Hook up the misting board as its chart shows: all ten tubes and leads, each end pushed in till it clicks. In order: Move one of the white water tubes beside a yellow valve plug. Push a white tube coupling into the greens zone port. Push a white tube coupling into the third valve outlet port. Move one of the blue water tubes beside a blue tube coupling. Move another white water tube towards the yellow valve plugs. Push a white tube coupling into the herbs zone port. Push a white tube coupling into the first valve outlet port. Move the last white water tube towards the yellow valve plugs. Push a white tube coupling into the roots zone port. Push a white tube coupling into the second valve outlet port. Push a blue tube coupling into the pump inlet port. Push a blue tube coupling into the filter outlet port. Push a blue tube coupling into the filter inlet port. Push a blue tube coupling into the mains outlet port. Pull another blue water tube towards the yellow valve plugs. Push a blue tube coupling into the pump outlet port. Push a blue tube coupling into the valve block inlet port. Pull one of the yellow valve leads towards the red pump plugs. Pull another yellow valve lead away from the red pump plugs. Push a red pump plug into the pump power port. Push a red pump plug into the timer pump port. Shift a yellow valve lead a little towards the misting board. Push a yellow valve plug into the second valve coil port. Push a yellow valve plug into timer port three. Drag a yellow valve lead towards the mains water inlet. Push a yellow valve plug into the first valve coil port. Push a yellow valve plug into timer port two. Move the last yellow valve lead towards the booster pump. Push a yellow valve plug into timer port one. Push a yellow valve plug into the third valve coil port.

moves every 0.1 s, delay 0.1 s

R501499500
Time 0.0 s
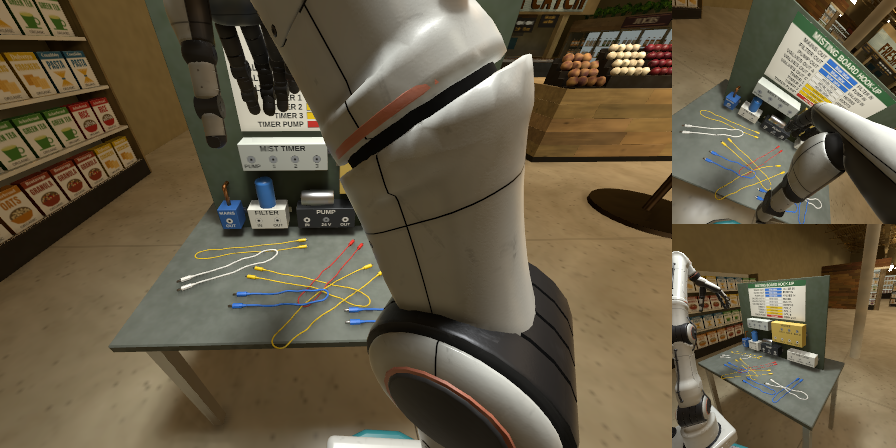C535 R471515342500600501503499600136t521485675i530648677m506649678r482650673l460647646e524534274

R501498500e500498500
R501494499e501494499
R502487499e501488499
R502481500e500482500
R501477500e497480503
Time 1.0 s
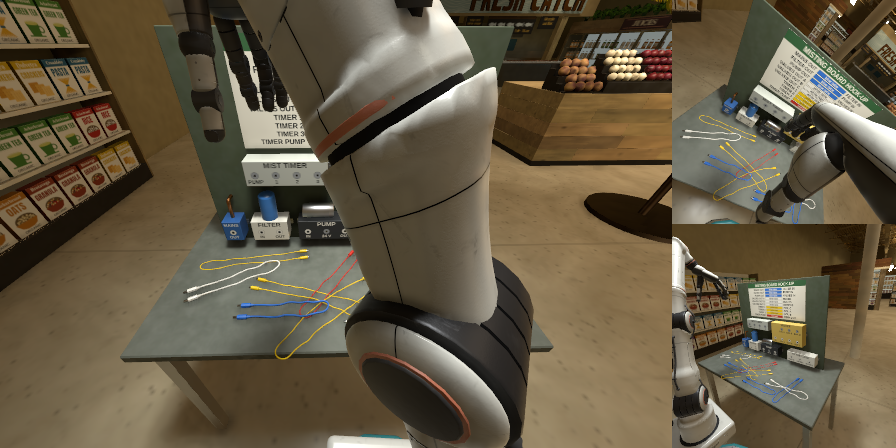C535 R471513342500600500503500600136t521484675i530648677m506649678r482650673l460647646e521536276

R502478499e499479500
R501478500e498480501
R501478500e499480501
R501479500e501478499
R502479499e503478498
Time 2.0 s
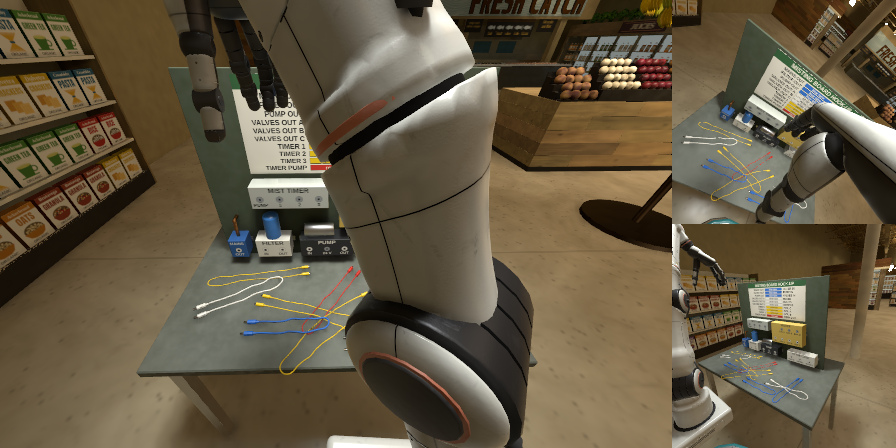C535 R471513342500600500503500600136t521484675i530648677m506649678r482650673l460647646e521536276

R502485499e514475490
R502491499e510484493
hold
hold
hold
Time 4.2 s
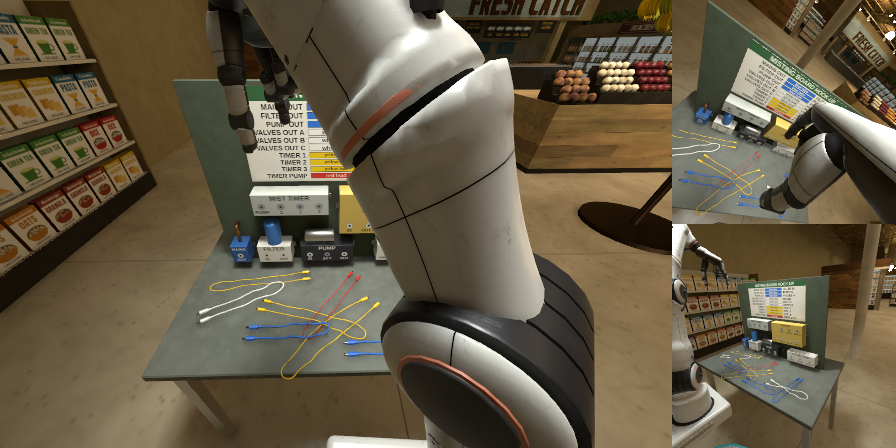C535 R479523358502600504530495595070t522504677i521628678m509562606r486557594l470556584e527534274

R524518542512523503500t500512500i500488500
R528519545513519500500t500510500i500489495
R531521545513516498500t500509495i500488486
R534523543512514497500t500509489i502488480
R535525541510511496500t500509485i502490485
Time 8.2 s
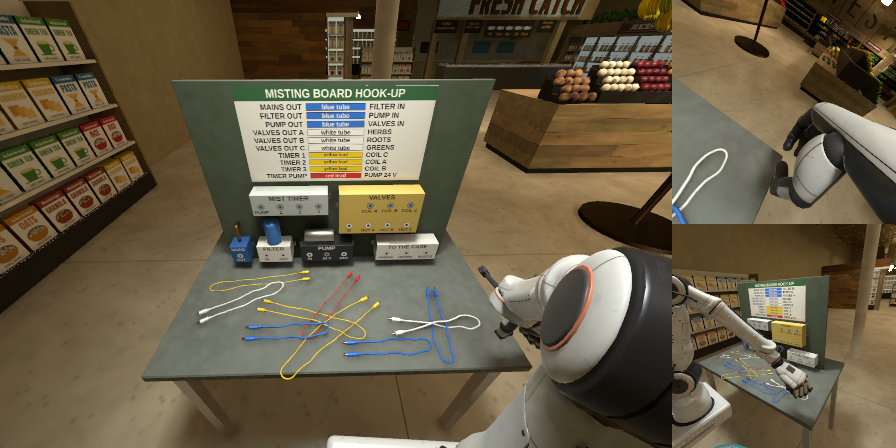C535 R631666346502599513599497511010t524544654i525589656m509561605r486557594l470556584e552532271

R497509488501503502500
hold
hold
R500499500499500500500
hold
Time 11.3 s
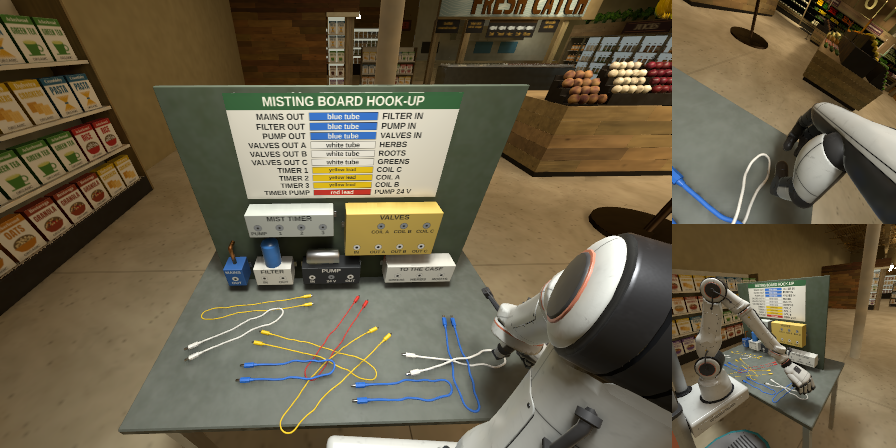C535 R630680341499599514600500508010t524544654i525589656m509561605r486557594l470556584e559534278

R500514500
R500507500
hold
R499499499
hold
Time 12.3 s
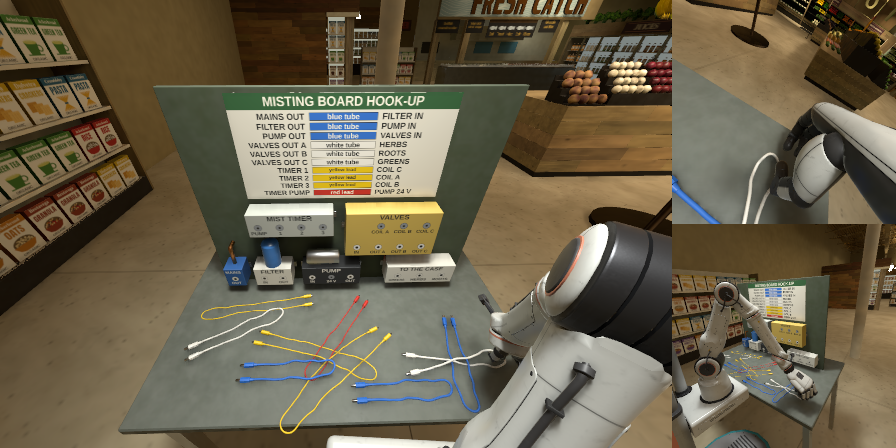C535 R634690346498599514600500508010t524544654i525589656m509561605r486557594l470556584e568540288

R508517508
R502513502
R500510499
R500507499
R500504500
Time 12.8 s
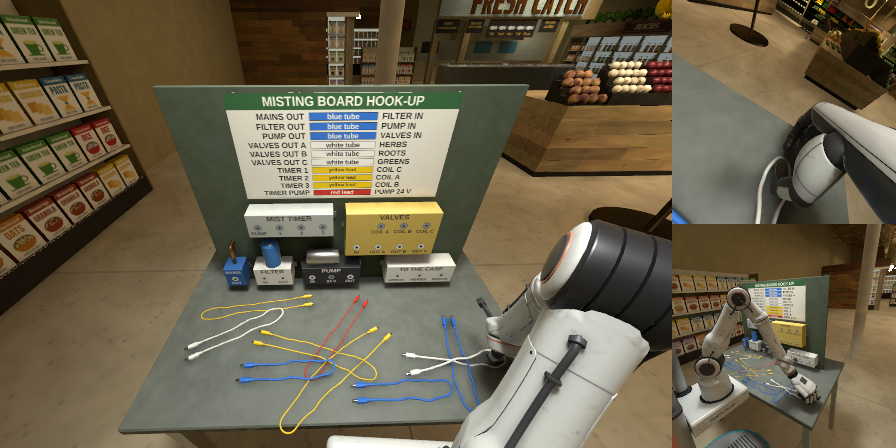C535 R637697348499599514600500507010t524544654i525589656m509561605r486557594l470556584e573544295

hold
Ri500501501
R499502499t500499501
Rt500499502
hold
R500502499500500500500t500499502i499501502
R500503499
R500500500
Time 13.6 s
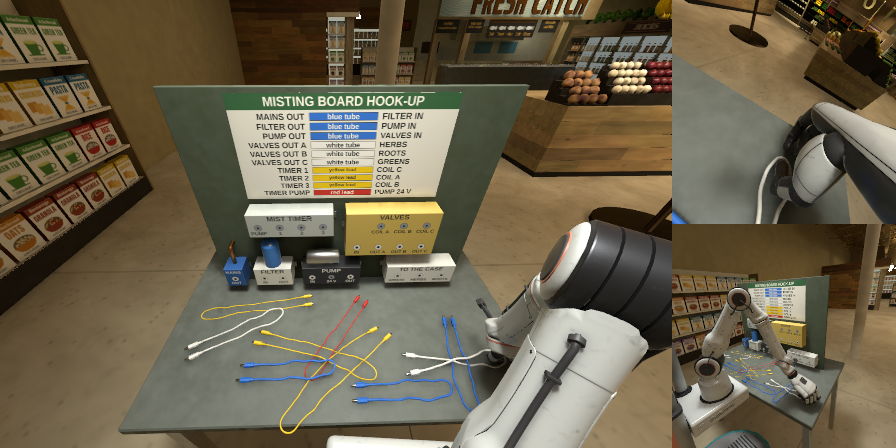C535 R637697348500599514600499507010t524544654i525589656m509561605r486557594l470556584e573544295

hold
hold
R499501499
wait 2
Rt500502501i500497500
Rt500505500i501494500
hold
R500500499i501494499
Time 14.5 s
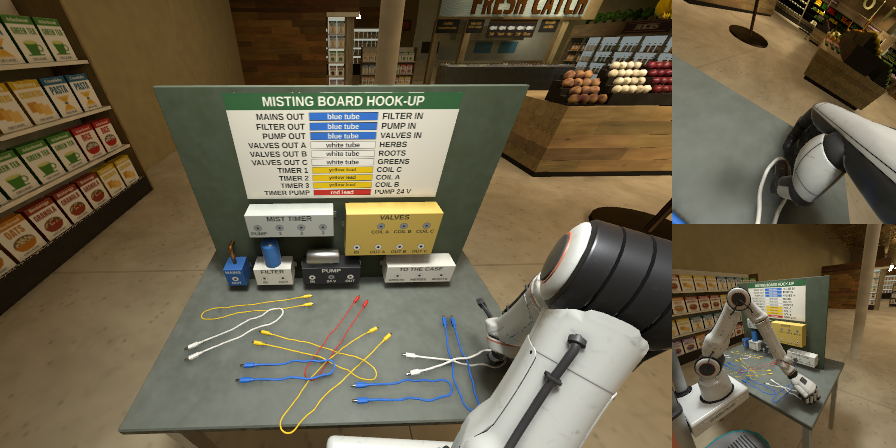C535 R637697348500599514600499507005t524547655i525585657m509561605r486557594l470556584e573544295

Rt500502500i500494500
Rt500502500i500495500
Rt500503500i501495500
Rt500504500i501494500
R499501500t500504500
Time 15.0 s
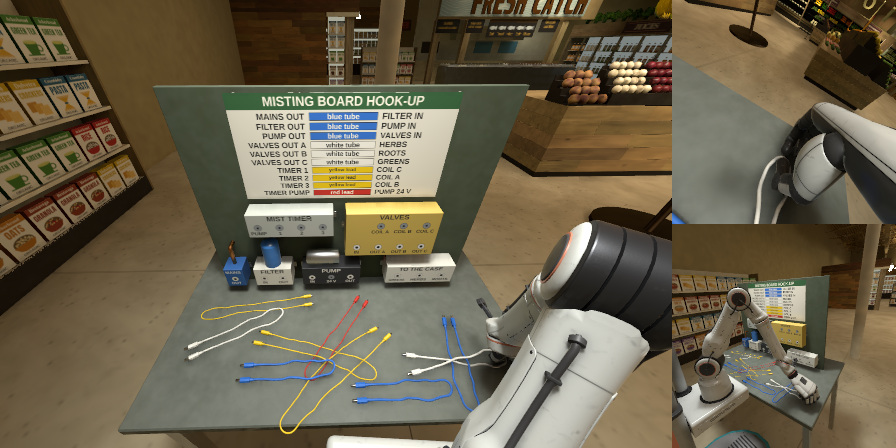C535 R637697348500599514600499507000t524551655i526578657m509561605r486557594l470556584e573544294

Rt500505500i500495499
Ri500494498
R499501499t500501499i500497499
R500501499t501504498i501495497m500500498r500500498l500500498
R500500499t501506497i502493496m500499495r500500496l501500496
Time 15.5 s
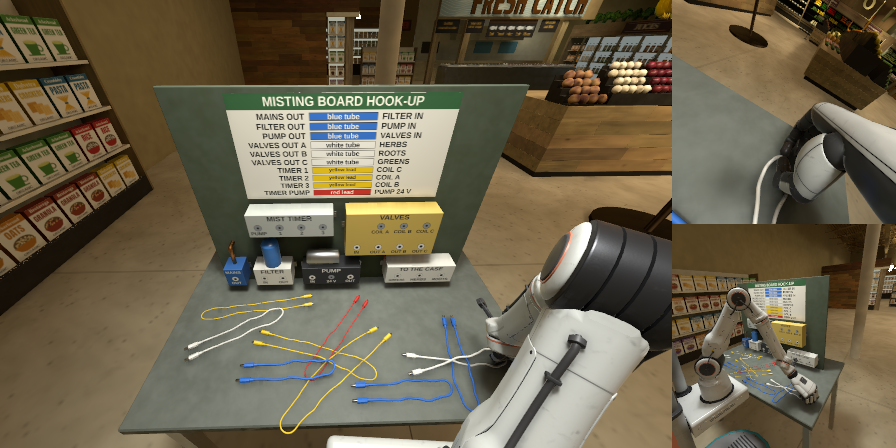C535 R637697348500599514600499507000t524553655i526576658m509561605r486557593l470556584e573544294

Ri501494497r500500496l501501496
R499500500m500500495r500500496l501501496
Rt500505498m500500495r500500496l501501497
Rm500500496r500501496l500501497
Rm500500496r500501496l500501497
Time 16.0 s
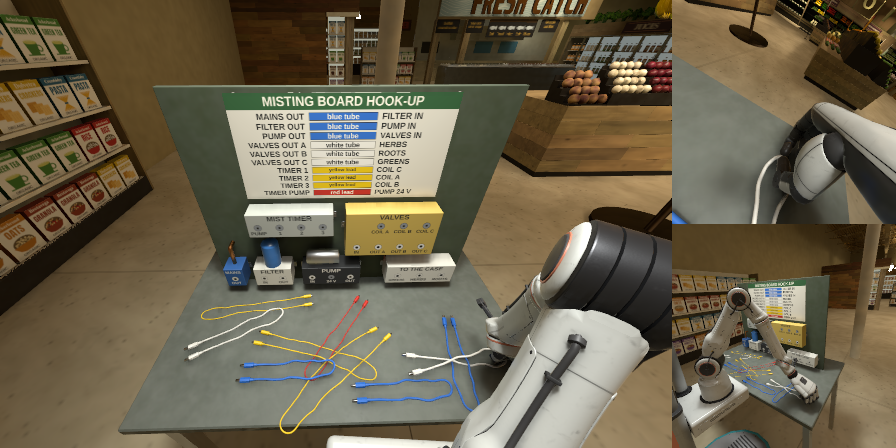C535 R637697348500599514600499507000t524553655i526575657m509561597r486557586l470557577e573544294

Rm500500496r499501496l500501497
R500499500t501508496i502492495m500501497r499501497
R500497499t502515492i503485491m500502499r499502499
R500494499t503522488i504479486m500502499r500502499
R499488500t502520490i503481488m500501498r500502498l500500499
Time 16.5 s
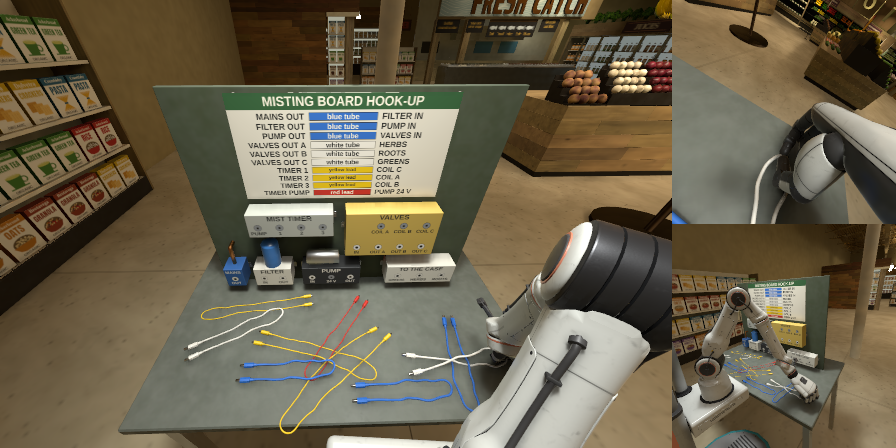C535 R637696347500599514600499507000t525555654i528573656m509563593r486559582l469559575e572543294

R501481500t502515492i502485491m500501496r500501497l500501497
R508473500t501511495i501489494m500501496r500501497
R515468500r499502498
R518465500
R516463500t502512494m500500501
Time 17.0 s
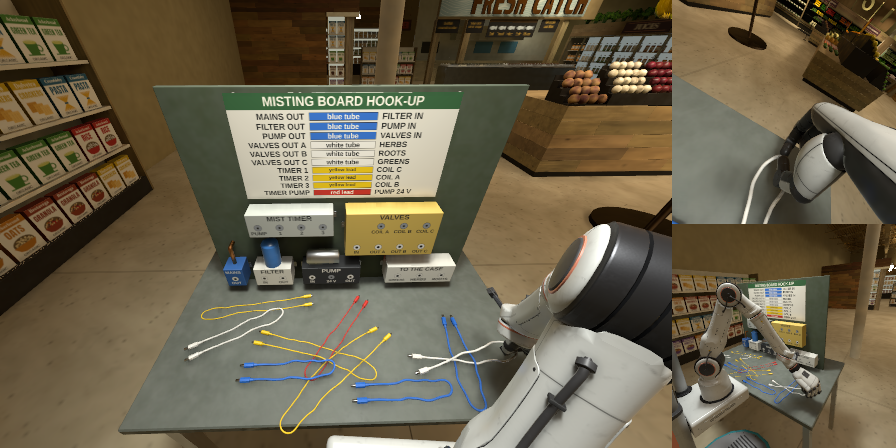C535 R642681348500599514600499507000t524554655i527573657m509564588r485561579l469560572e566538285

R514457500
R512450500t502513494i503488493
R511448500t502515492i503485491
R509449500t501518491i501483489
R504456500t501520489i499482488
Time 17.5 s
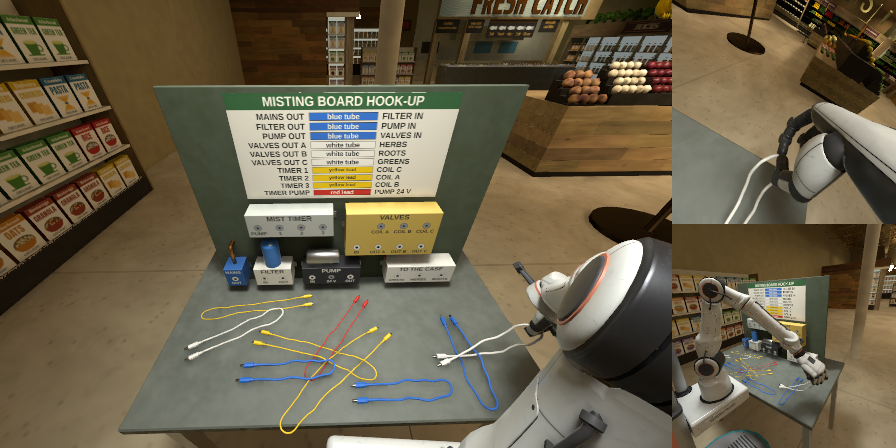C535 R649655348500599514600499506000t525555655i529572657m509564589r485561579l469560572e556533273

R499460500t503522488i503480486
R498462500t503524486i504478484
R497462500
R497462500i505478485
R496460500t504523487
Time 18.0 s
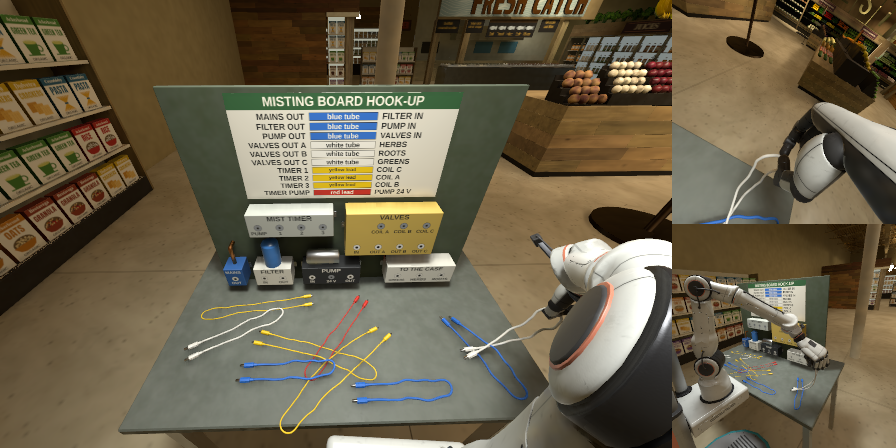C535 R648634348501599514600498506000t524556654i527572657m509564589r485561579l469560572e548531264

R491455500
R485450500
R482448499
R484454499
R491474500t504524486
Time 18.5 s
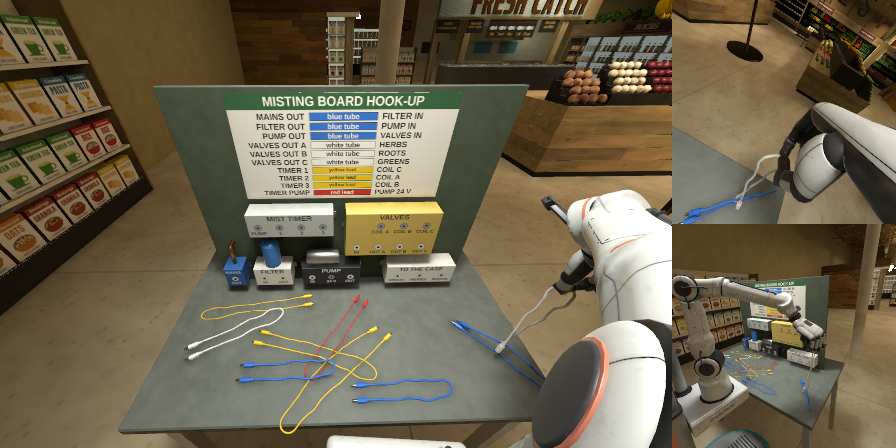C535 R641608347501599515600498506000t524556655i527572657m509564589r485561579l469560572e540531255

R498493500
hold
Ri505477482
R500500500
hold
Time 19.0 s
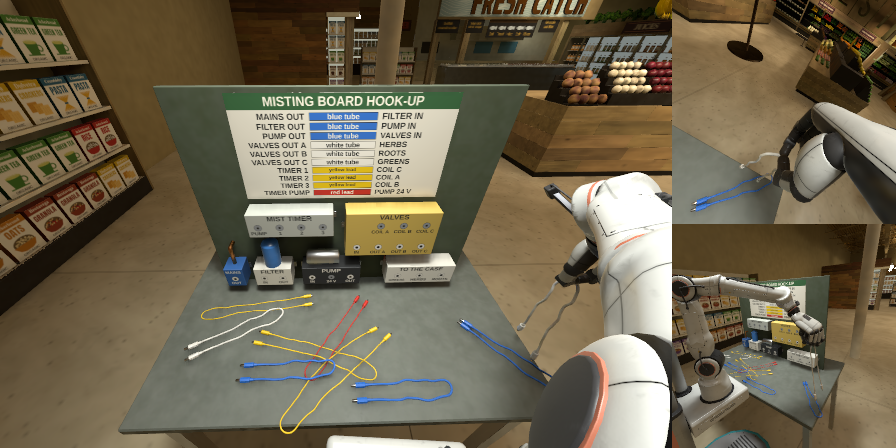C535 R640607348500599514600499507000t525556655i527573658m509564589r485561579l469560572e539531255

hold
hold
hold
hold
R499499500
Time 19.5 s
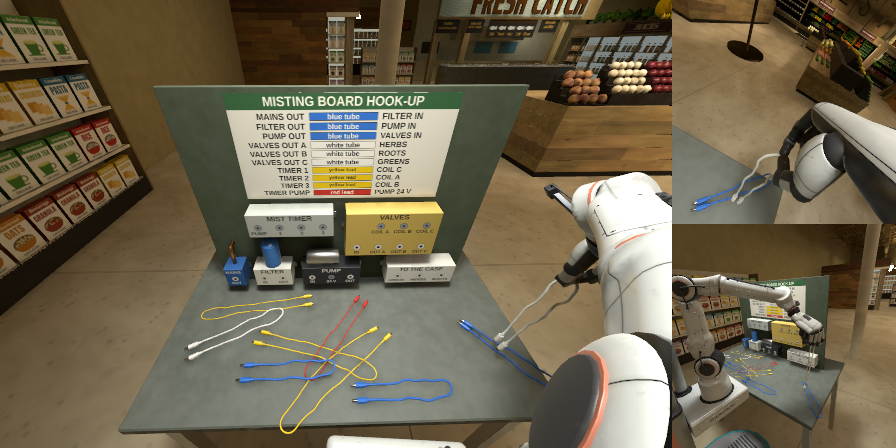C535 R640607348500599514600499507000t525556655i527573658m509564589r485561579l469560572e539531255

R497497500499500500500
R492495501497501500500
R487493502495501500500
R484495502494500500500
R484498502493500501500
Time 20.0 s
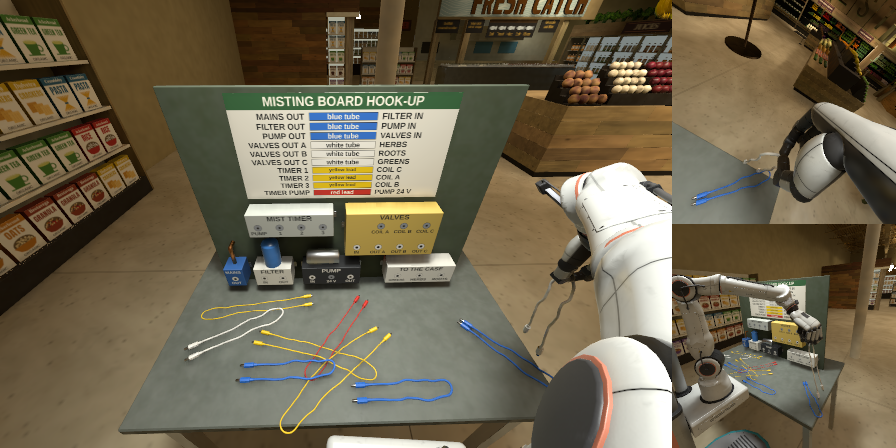C535 R635605348501600508600499506000t525556655i527573658m509564589r485561579l469560572e540531255

R488506501494500501500
R486514501496500501500
R459527499t503522488i505478484
R428537497t502518490i503482487m500501498r500501499l500500499
R416538495t502514493i503486490r500501498l500501499
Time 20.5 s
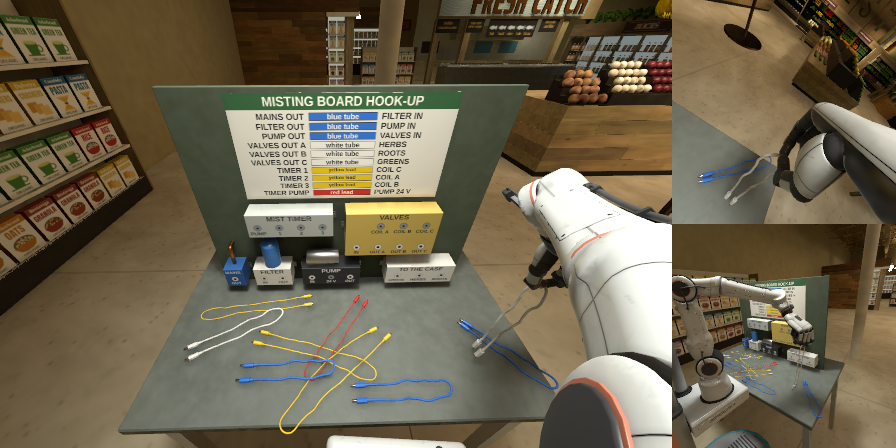C535 R616616347500600502600500505000t525556655i527574658m509565588r485562579l468560571e538532249

R421532496t502516492i503483489m500500499r500500499
R426531496499500502500t502519490i504481487m500499501l501500501
R429532497t503521489i505479485r500500501
R432537497t503523487i505477483r500500501l501499501
R437542497t504524486i506476482
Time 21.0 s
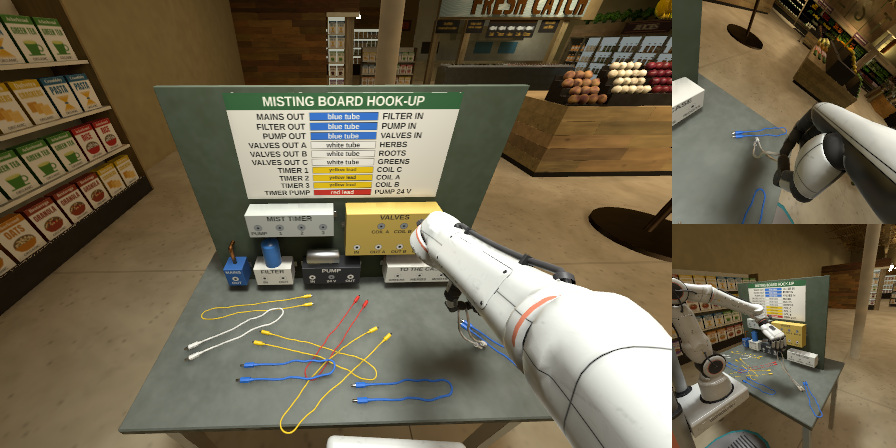C535 R576634345502600502600498505000t525556655i526574658m509564588r486562579l468560572e544533242

R444547497
R451549498500500503500m500500501
R458551498
R465552498
R471552498
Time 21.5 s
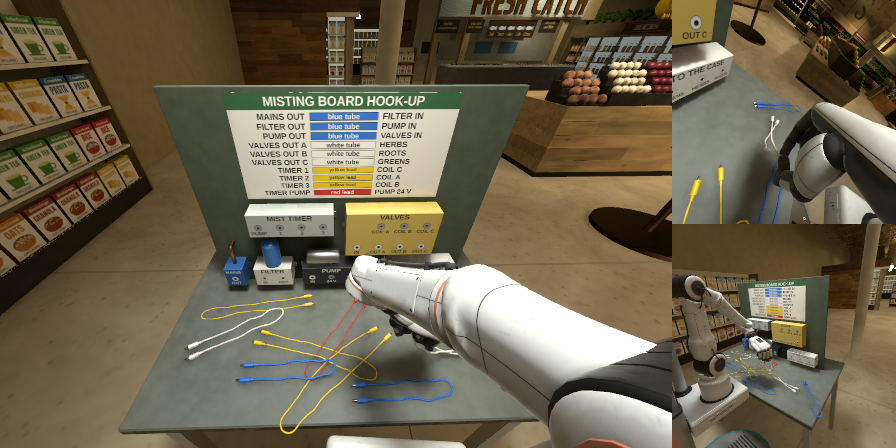C535 R551661344502600502600498505000t525556655i526574658m509564589r486562579l468559572e543531262

R477551498
R483549499
R488548499
R492542499
R496533499500500501500
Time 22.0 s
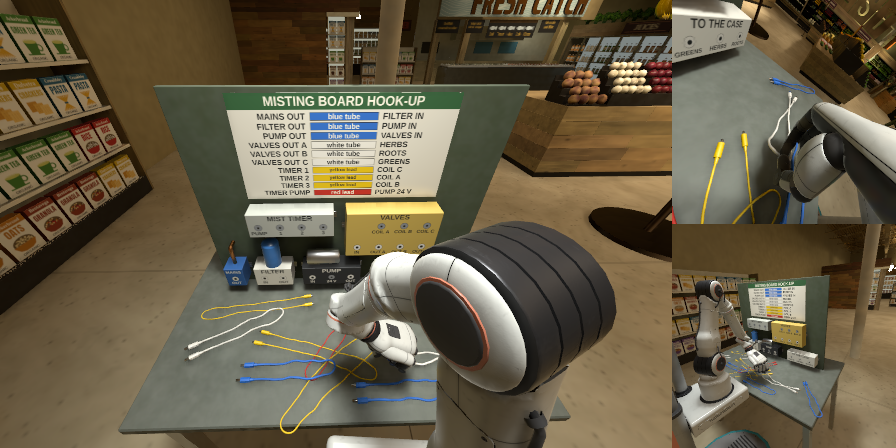C535 R542687343500600502600499505000t525556655i526574658m509564589r486562579l468559572e531536286

R498525499
R499520499
R500512499
hold
Rt503521488i505479485
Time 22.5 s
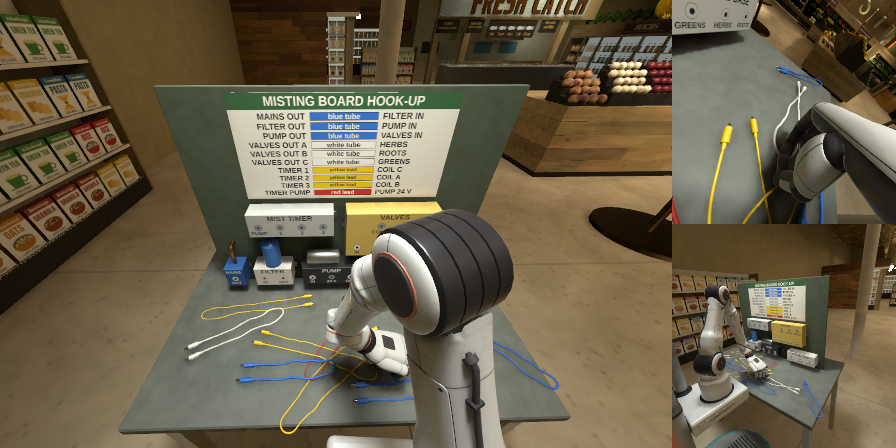C535 R541696343500600502600500505000t525556655i526574658m509564589r486562579l468559572e527540294

R501499500t502517491i504482488m500501498r500501498l500501499
Rt501513494i503486491
Rt501512494i503487491m500500499
Rm500500501r499500500l501499501
Rr499499501
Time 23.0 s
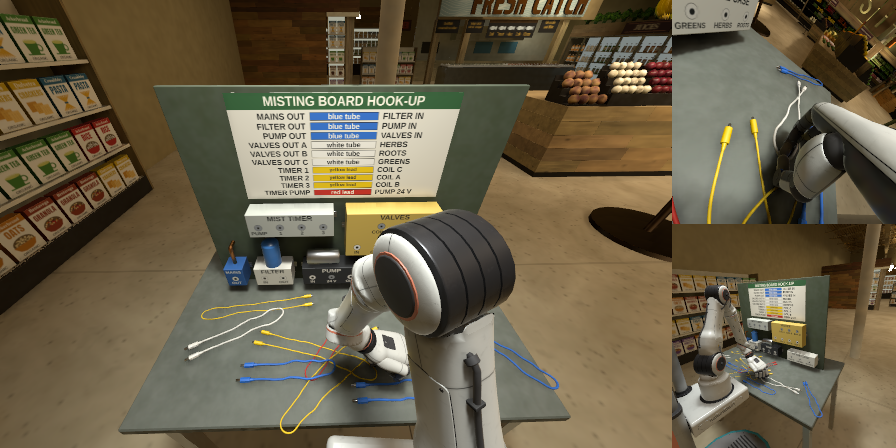C535 R541696343500600502600500505000t525555655i526574658m509565587r486562578l468560571e527540294

Rm500500501
R500499500t501509495i502491493m500499502r500499502l501499502
R499499500t500499498i500502496m500497509r500498506l502497504
R499499500t500491499i499512498m499499510r500499508l501497510
R500499500t499489500i498514499m499499509r500497511l501498510
Rt500490501m500500504l501499507
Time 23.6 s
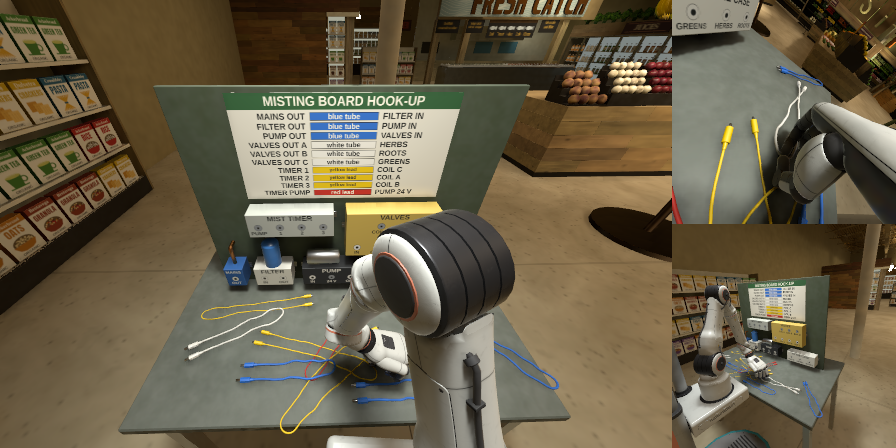C535 R540696343500600502600500505001t525550654i526583656m509562598r485559587l469556579e527540294

Rt500496501m500500503r501498505
Rm500500503r500500502l501500501
Rm500500503
Ri500499500m500500503
Rm500500503
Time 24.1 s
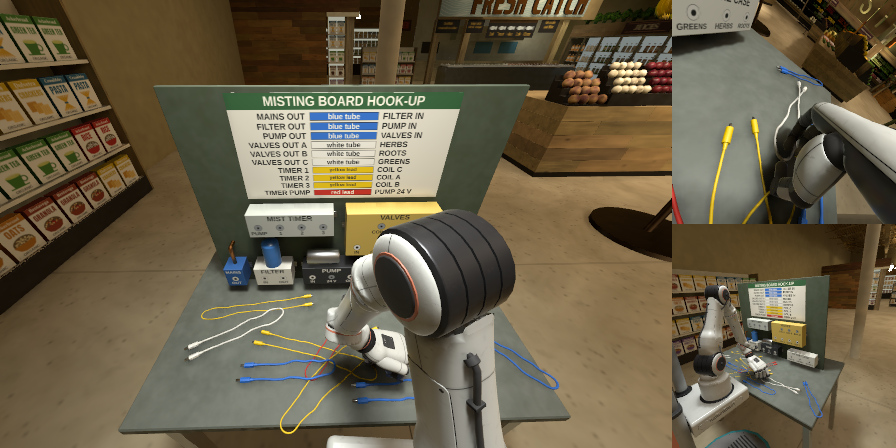C535 R540696343500600502600500505011t524544655i525590656m509562604r486557593l470555584e527540294

hold
R501499499
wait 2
R501492500
R503483499500501500500
R516473493502507499500
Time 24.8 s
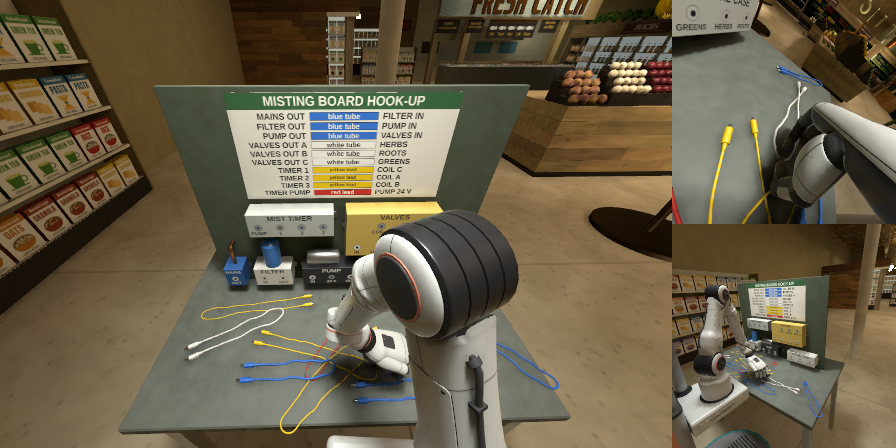C535 R541693343500600502600500505011t524544655i525590656m509562605r486557593l470555584e529538290

R531469487505514498500
R543471485507520496500
R549477487507524495500
R552485492508526494500
R554491498508526494500
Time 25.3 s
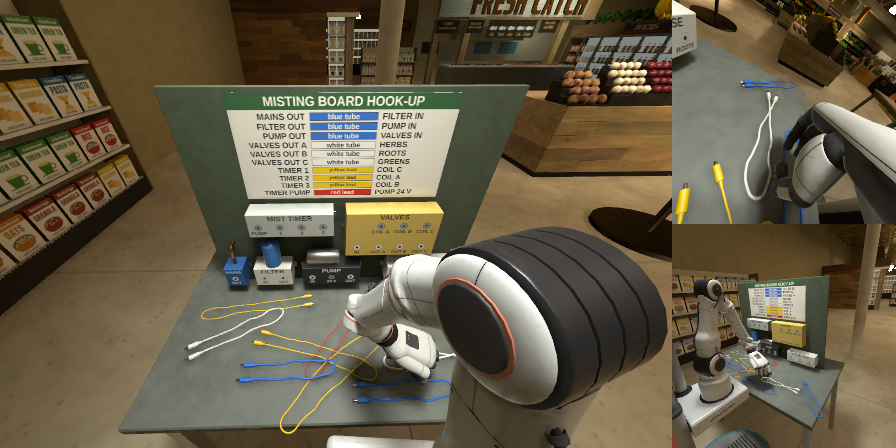C535 R560679339506599511596497472011t524544655i525590656m509562605r486557593l470555584e539533278

R554497506508526494500
R554502513508527493500
R553508520508527493500
R552513525508526493500
R545516525507522494500
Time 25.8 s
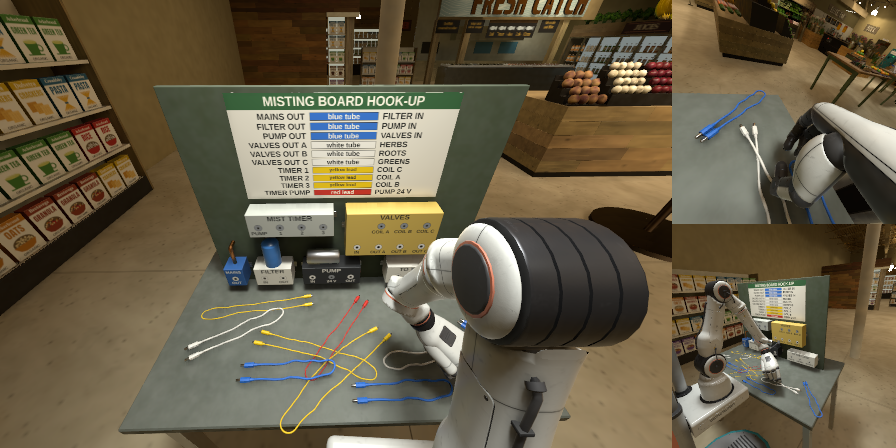C535 R590680346522596519571498430011t524544655i525590656m509562605r486557593l470555584e546539295

R537518523506518495500
R526517517505513496500
R517515511503508497500
R508508505
R503503501
